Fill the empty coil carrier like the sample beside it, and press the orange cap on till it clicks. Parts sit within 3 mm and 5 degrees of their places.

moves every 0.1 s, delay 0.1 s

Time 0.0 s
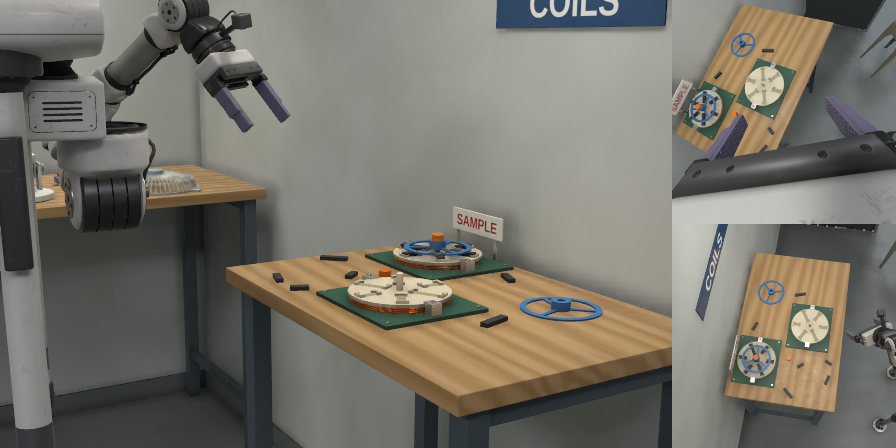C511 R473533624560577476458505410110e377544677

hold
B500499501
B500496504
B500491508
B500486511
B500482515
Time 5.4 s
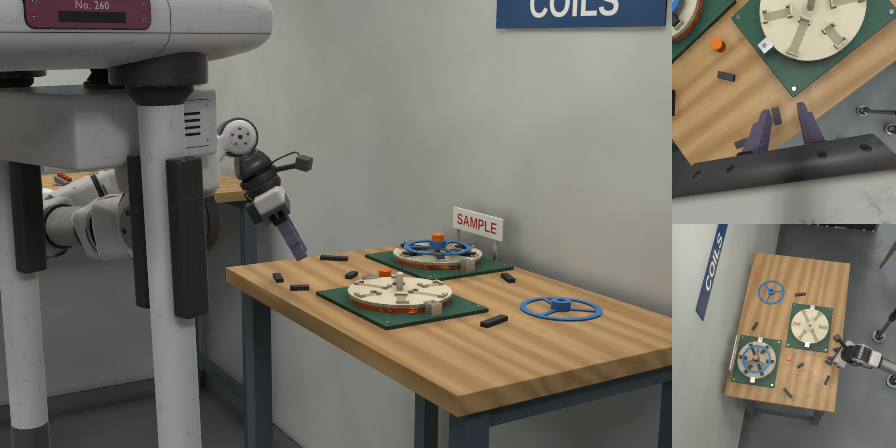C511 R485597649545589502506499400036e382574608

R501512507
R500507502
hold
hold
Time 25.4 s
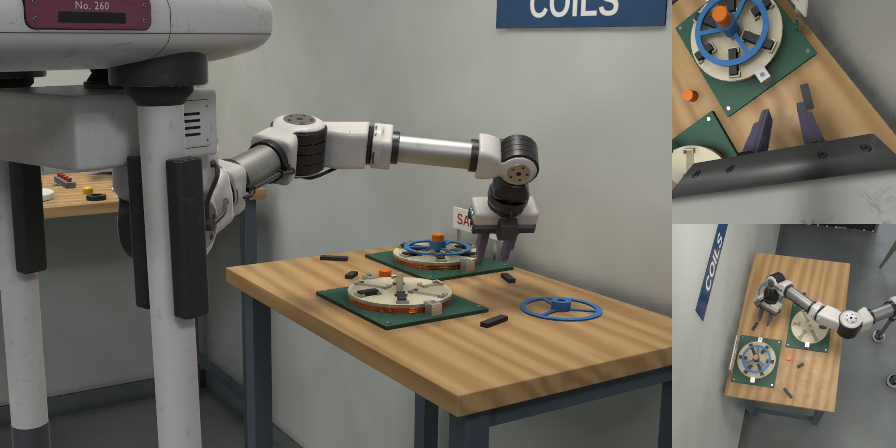C511 R573599665493583556599500513035e490546623

R515511516501498500500
R508509508
R503506503
hold
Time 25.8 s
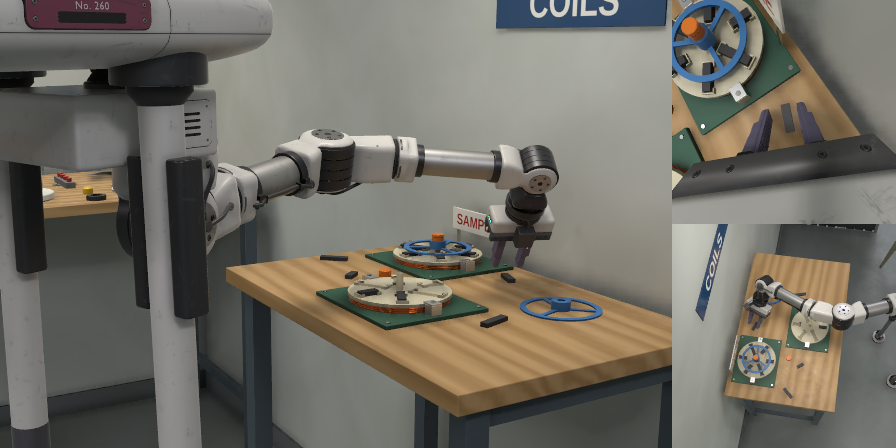C511 R579603671491582556599500515035e496549620

R500502500
hold
hold
hold
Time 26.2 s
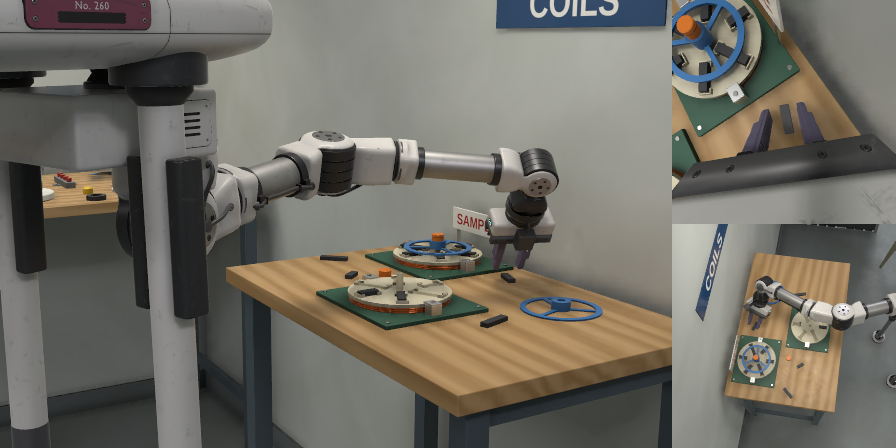C511 R579604671491582556599500515035e495550620

R501506498
R501511496
R501512497
R500509499
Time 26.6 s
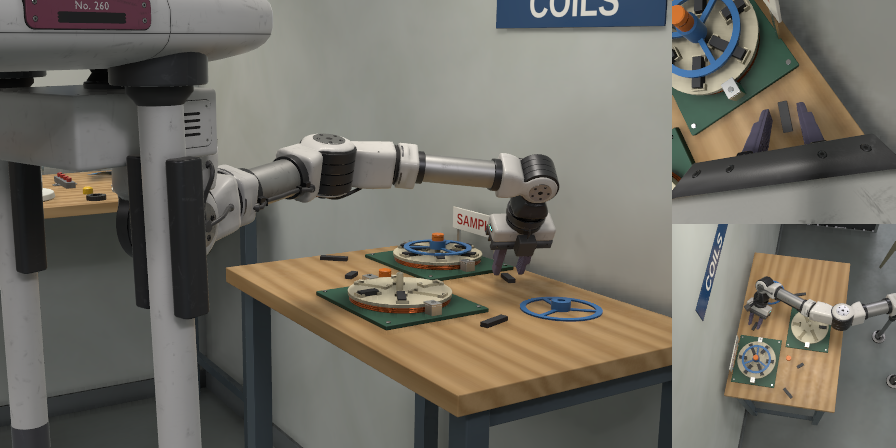C511 R579607670491582556599500515035e496551620

R500505500
R500502500500499500500
hold
R500500500500500500464
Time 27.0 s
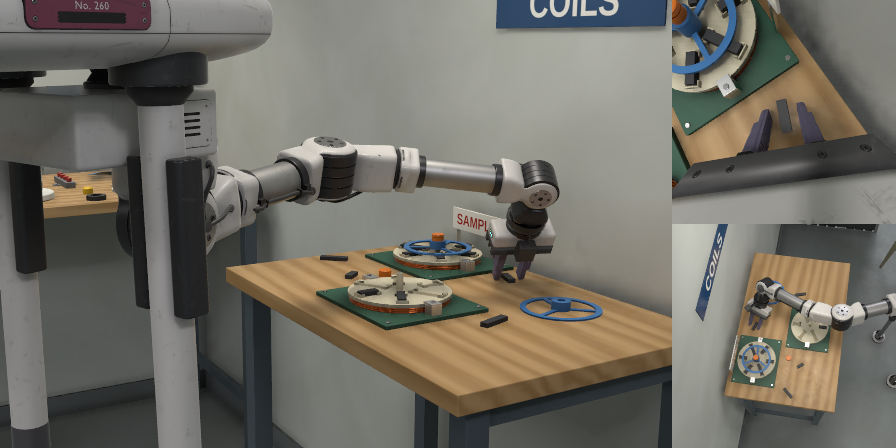C511 R579608670491582556599500516035e496552620

hold
hold
hold
hold
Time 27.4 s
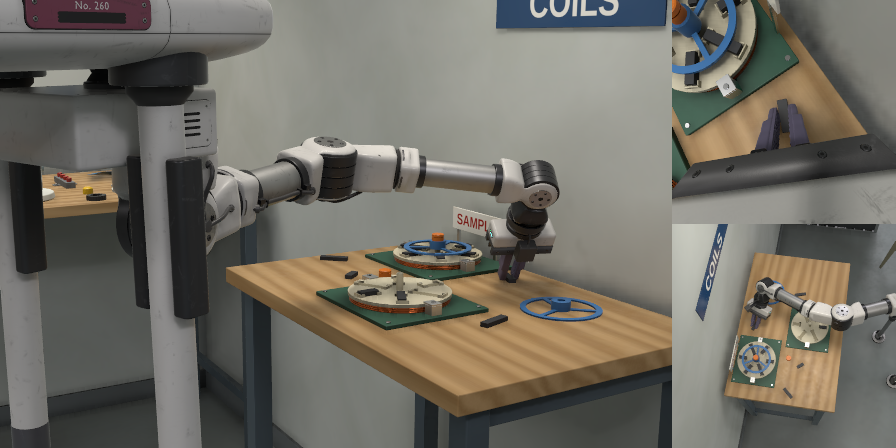C511 R579608670491582556599500515013e496552620

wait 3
R498493499
R494487497
R483484491500501500500
R470485485500502500500
